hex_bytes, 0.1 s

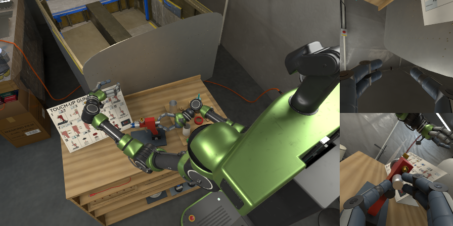R -67 1018 717, -99 0 -14, -10 -64 76, 19, tips 0 -18 146, 12 18 147, -12 17 147. L -315 818 835, 55 11 83, -84 4 55, 51, tips 0 34 145, 12 -33 146, -12 -34 146. Base. Camera 2066, -1 79 61, 100 1 0

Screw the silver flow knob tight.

7FF8038078027FD817E878008008008008008008008007F4800800800800800800997800800800800800800800800800800800800
